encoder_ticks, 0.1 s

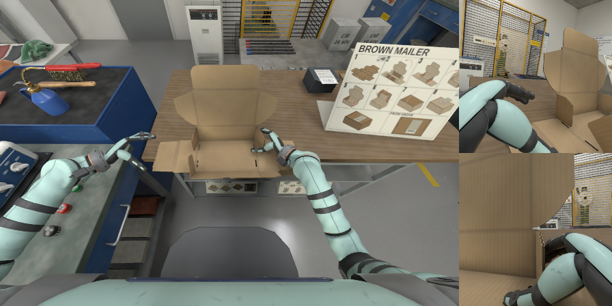R joints 8 19 -12 112 60 -41 35, 485 -97 879, 25 81 -53, 94 -8 32, 55, tips 20 5 105, 17 73 106, 4 71 105. L joints -7 56 3 115 134 -44 0, 399 260 938, 3 -89 -46, -96 11 -27, 81, tips 13 16 100, 18 -91 103, 3 -94 103. Torso joints 243. Base. Head 0 50. Camera 132 1 1355, 53 0 -85, 0 -100 0
2140,2264,1913,3323,2733,1585,2445,55,20,5,105,17,73,106,4,71,105,1963,2681,2081,3353,3572,1543,2051,81,13,16,100,18,-91,103,3,-94,103,243,0,0,2048,2048,2622

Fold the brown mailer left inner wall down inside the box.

2138,2263,1911,3321,2730,1592,2435,58,13,0,105,17,71,106,4,70,105,1897,2618,2110,3316,3616,1466,1965,81,13,17,100,18,-94,101,3,-94,102,243,0,0,2048,2048,2622
